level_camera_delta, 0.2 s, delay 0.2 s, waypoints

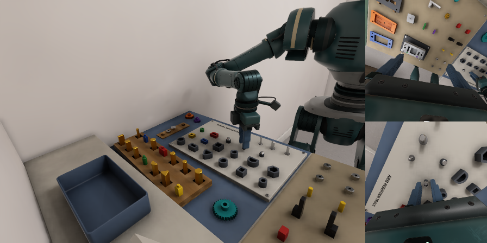R 177 381 580, 0 100 -1, 7 -1 -100, 23. L 416 149 246, 0 100 0, -83 0 56, 110. Base. Camera 420, -4 44 90, 100 8 0

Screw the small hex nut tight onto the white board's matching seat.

R500500500500386502500 L500500500 B499500500
